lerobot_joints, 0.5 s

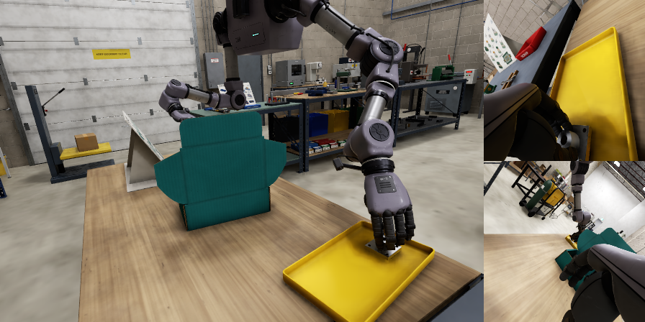R joints -6 -3 116 54 -108 -88, 328 -94 144, 8 30 -95, -25 93 27, 65, tips 15 7 125, 24 87 126, 5 87 126, -14 87 121, -37 88 109. L joints -30 47 74 3 -28 65, 247 684 31, -11 13 -99, -77 -64 0, 20, tips 14 -29 124, 22 -63 125, 5 -65 126, -12 -58 122, -31 -59 109. Torso joints 597. Base. Camera 749 940 378, -51 -80 -30, -83 55 -7
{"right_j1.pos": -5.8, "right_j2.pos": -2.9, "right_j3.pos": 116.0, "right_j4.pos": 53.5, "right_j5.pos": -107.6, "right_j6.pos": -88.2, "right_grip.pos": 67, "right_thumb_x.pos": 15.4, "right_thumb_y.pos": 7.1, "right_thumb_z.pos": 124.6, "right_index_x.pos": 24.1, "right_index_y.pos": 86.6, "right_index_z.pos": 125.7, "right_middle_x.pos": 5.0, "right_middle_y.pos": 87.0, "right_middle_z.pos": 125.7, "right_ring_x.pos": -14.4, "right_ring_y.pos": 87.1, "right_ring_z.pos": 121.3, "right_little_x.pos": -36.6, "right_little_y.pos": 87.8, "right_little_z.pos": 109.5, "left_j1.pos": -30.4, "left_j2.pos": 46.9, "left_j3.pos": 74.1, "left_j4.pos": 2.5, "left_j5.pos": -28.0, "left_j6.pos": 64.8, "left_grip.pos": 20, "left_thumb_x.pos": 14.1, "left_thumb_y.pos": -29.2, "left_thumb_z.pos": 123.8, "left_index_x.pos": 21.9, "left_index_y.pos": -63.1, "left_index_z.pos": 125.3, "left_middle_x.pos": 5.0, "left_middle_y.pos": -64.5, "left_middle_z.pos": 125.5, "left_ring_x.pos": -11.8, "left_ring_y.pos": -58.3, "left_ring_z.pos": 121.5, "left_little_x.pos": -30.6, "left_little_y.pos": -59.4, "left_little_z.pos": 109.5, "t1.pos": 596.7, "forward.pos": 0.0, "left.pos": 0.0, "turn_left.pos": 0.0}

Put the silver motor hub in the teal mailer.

{"right_j1.pos": -5.8, "right_j2.pos": -2.7, "right_j3.pos": 116.1, "right_j4.pos": 53.8, "right_j5.pos": -107.6, "right_j6.pos": -88.1, "right_grip.pos": 67, "right_thumb_x.pos": 15.5, "right_thumb_y.pos": 7.2, "right_thumb_z.pos": 124.6, "right_index_x.pos": 24.4, "right_index_y.pos": 86.2, "right_index_z.pos": 126.0, "right_middle_x.pos": 5.0, "right_middle_y.pos": 87.1, "right_middle_z.pos": 125.7, "right_ring_x.pos": -14.0, "right_ring_y.pos": 87.4, "right_ring_z.pos": 121.3, "right_little_x.pos": -37.3, "right_little_y.pos": 89.3, "right_little_z.pos": 108.9, "left_j1.pos": -45.2, "left_j2.pos": 59.6, "left_j3.pos": 86.4, "left_j4.pos": -0.5, "left_j5.pos": -30.8, "left_j6.pos": 84.1, "left_grip.pos": 5, "left_thumb_x.pos": 19.3, "left_thumb_y.pos": -60.7, "left_thumb_z.pos": 110.9, "left_index_x.pos": 20.4, "left_index_y.pos": -44.5, "left_index_z.pos": 118.3, "left_middle_x.pos": 5.0, "left_middle_y.pos": -53.8, "left_middle_z.pos": 120.9, "left_ring_x.pos": -12.0, "left_ring_y.pos": -58.2, "left_ring_z.pos": 121.5, "left_little_x.pos": -30.9, "left_little_y.pos": -59.8, "left_little_z.pos": 109.5, "t1.pos": 596.6, "forward.pos": -0.1, "left.pos": 0.0, "turn_left.pos": 0.0}
